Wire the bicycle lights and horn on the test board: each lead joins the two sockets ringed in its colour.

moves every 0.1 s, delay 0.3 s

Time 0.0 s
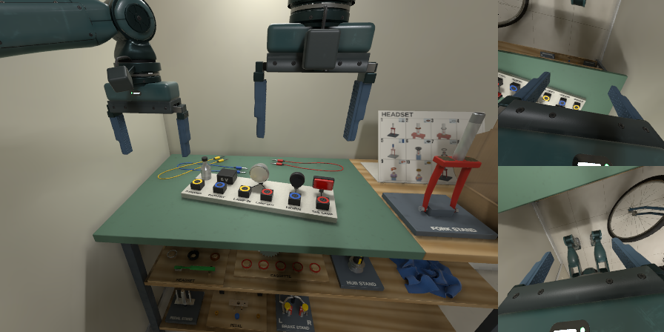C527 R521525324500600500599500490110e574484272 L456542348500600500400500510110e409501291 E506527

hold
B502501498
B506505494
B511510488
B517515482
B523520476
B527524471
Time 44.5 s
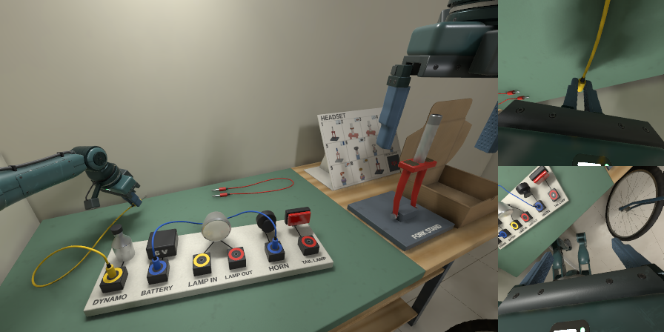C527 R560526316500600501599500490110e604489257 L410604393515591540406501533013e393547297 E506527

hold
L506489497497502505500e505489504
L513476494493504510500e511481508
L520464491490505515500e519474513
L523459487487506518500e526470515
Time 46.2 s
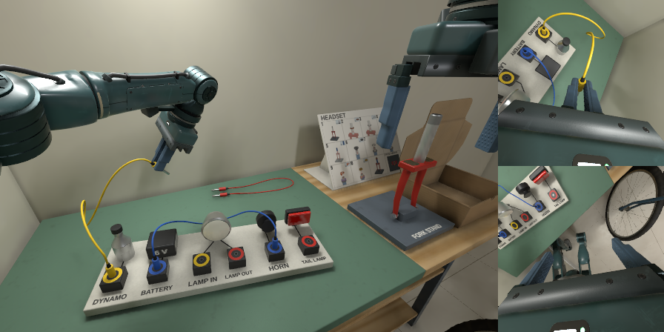C527 R560526316500600501599500490110e603489257 L447557365443582493449471581013e432514309 E506527

L532515465489523515500e527490493
L529524469490525514500e527493493
L524533474491527513500e528496494
L519540478493528512500e525503498
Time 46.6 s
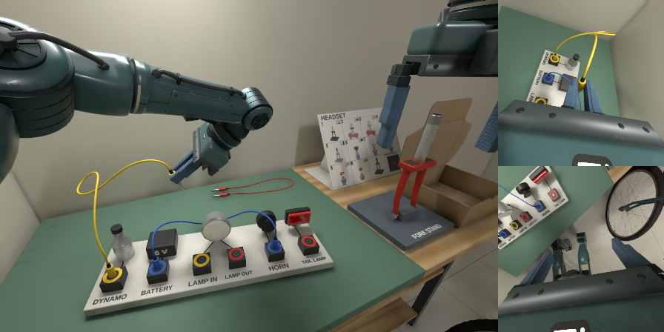C527 R560526316500600501599500490110e603489257 L461556351424565498479478595013e446505305 E506527

L513547485494528510500e520511503
L508549491495527508500e517516506
L503540496497521506500
L500528500498515504500e504516508
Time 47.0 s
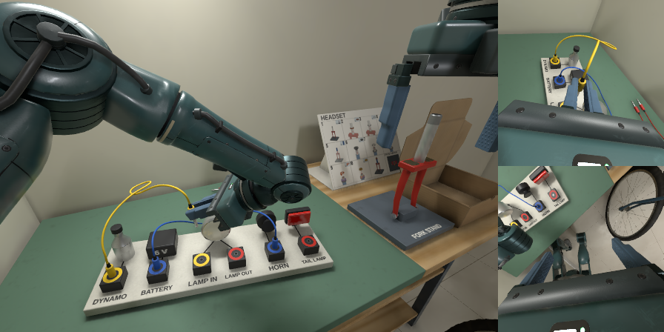C527 R560526316500600501599500490110e603489257 L472573338417548528528493596013e458504303 E506527

L500515501499507502500e499510506
L500505500500502500500e499504502
hold
hold
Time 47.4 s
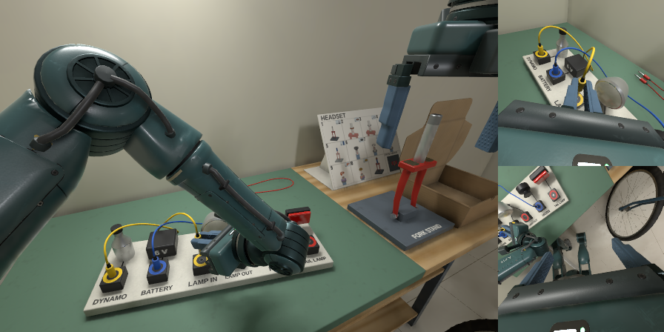C527 R560526316500600501599500490110e603489257 L473587337423542548553500585013e463511306 E506527

hold
hold
hold
hold
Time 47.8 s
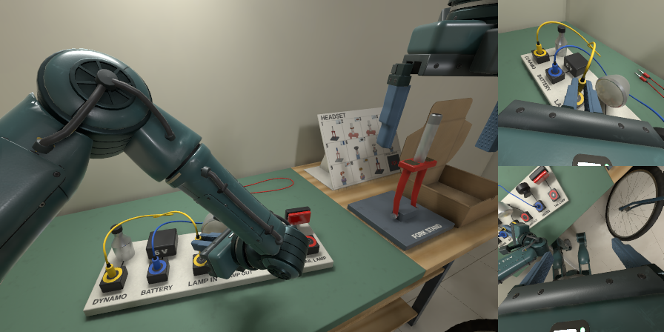C527 R560526316500600501599500490110e604489257 L473589337424542549554500584013e463511306 E506527

hold
L500502501
L501504501499500499500
L501504500
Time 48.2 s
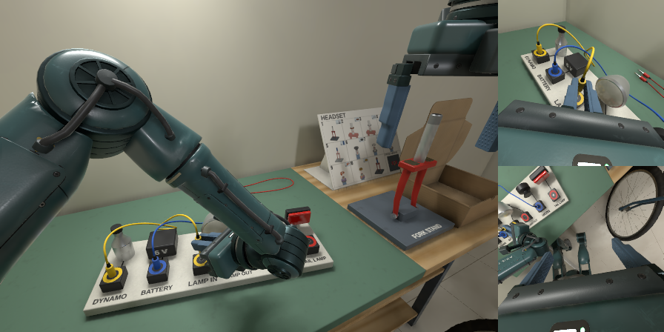C527 R560526316500600501599500490110e603489257 L473588337424542549554500584013e463511306 E506527

L500504500
L500505500
L500505500
L500505500
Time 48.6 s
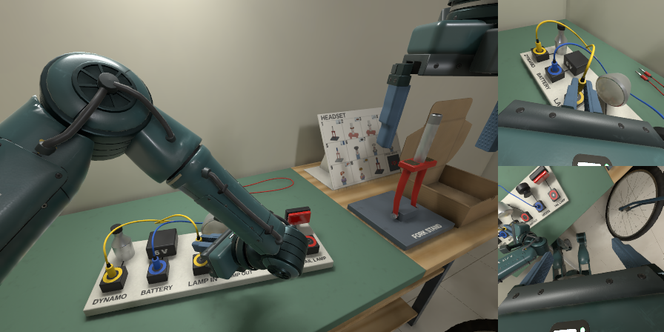C527 R560526316500600501599500490110e603489257 L474590337424543549554500584013e463512306 E506527

L500505500
L500504500
hold
hold
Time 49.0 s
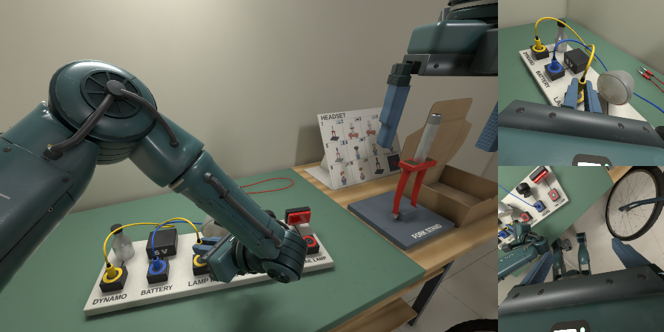C527 R560526316500600501599500490110e603489257 L473592337424543549554500584013e463514307 E506527

hold
L500504500
L500509500
L501512500
L501515500
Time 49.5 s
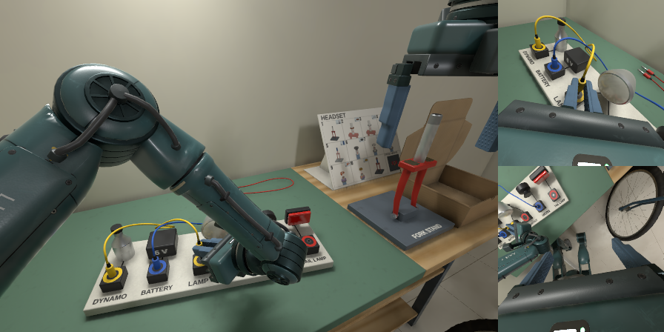C527 R560526316500600501599500490110e604489257 L473593337424543549554500584013e464514307 E506527

L500517500
L500518500
L500516500
L500511500
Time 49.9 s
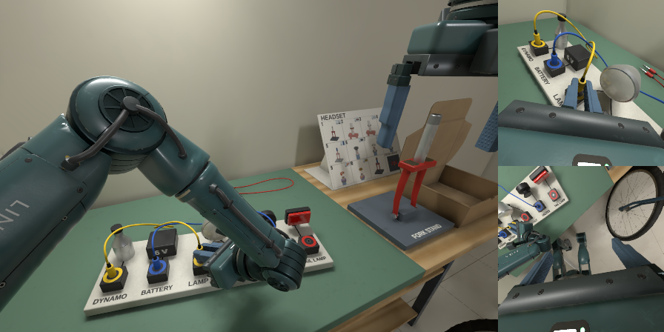C527 R560526316500600501599500490110e603489257 L473596337424542549554500584013e465518308 E506527

hold
hold
L500505500
L500500500
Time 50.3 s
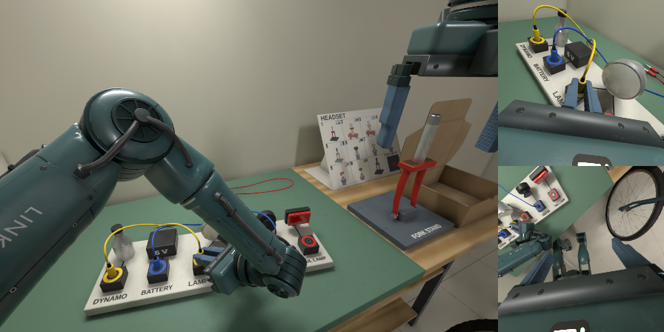C527 R560526316500600501599500490110e603489257 L473599338423541550554500584013e466520309 E506527

L500499500
hold
L500498500
hold
hold
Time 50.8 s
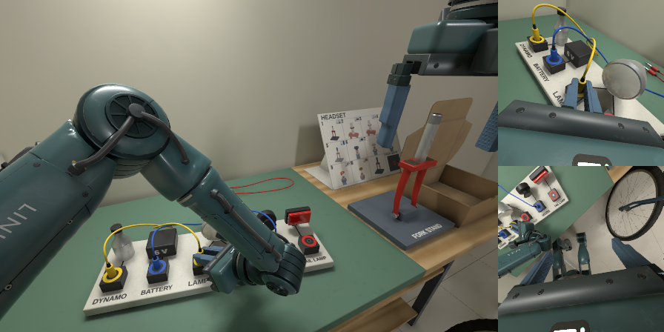C527 R560526316500600501599500490110e604489256 L474599337424543549554500584013e465519309 E506527

L500500500500500500519
hold
L500501500
hold
hold
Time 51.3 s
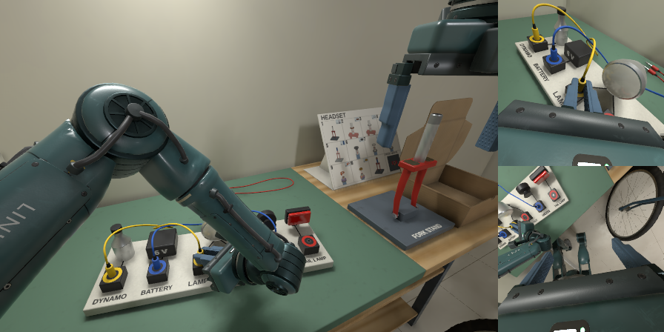C527 R560526316500600501599500490110e603489256 L473599337424543549554500584016e465519309 E506527

hold
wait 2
L504498497
L509495494
L515489491
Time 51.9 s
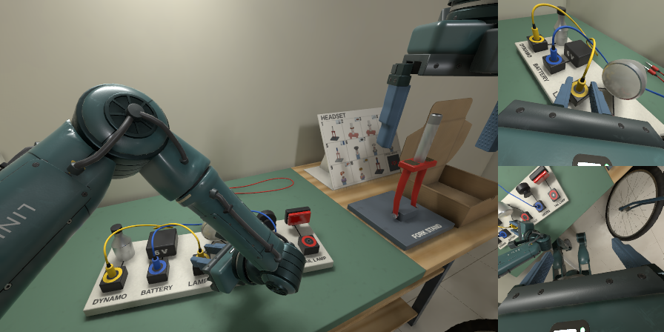C527 R560526316500600501599500490110e603489257 L473599337424543549554500584032e465519309 E506527

L519483488e512490492
L520474487e511484489
L518464490500502499500
L508446507501514494500
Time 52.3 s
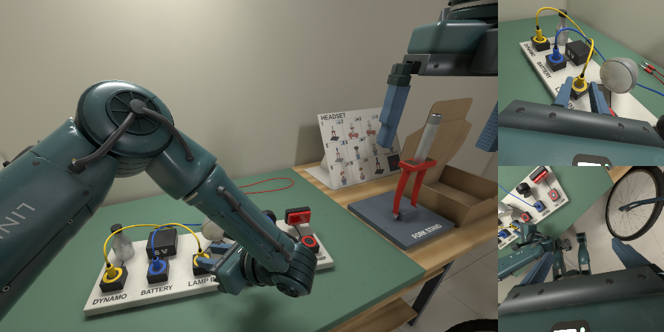C527 R560526316500600501599500490110e604489256 L478595334424543549554500584032e467518308 E506527

L497430524502525490500
L491432526502525493500e437450475
L491444521502521498500e448466476
L491450520502517503500e457477478
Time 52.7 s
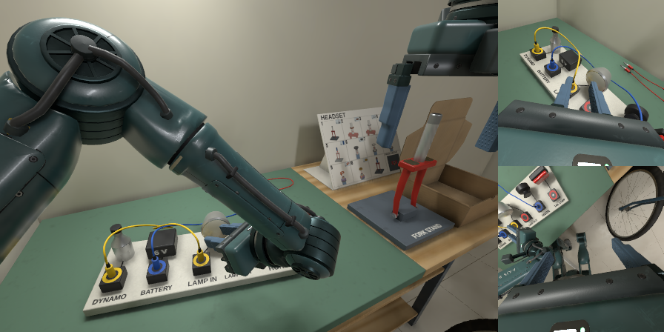C527 R560526316500600501599500490110e603489256 L484580333431546556562497579032e464506302 E506527

L488454518501514506500e464483479
L489464514500510507500
L492476509500505507500
L497488505
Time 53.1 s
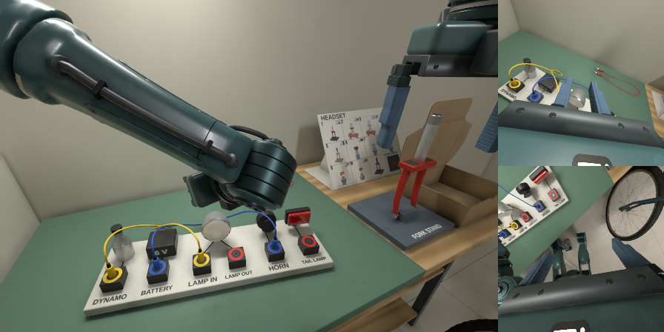C527 R560526316500600501599500490110e604489257 L479551344457546577585493552032e440490292 E506527

hold
hold
L499500500
hold
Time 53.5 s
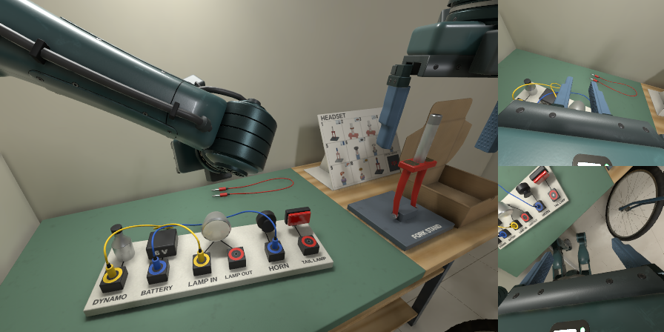C527 R560526316500600501599500490110e604489257 L477542347459544580589500546032e433486287 E506527

B500498505
B500496514
B500493523
L500500500500501500500 B500490532
B500487541
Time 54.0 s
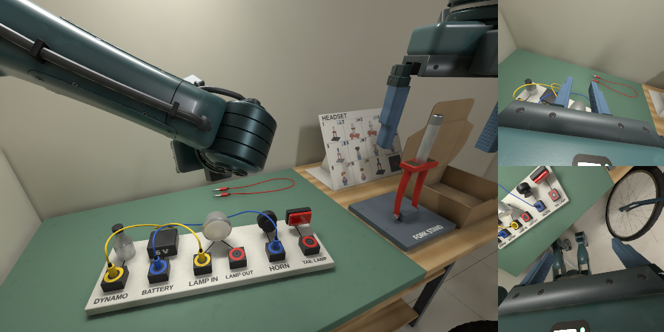C527 R560526316500600501599500490110e604489256 L476542347459543580589500546032e433486288 E506527

B501485550
B501483557
B501481563
B502479569
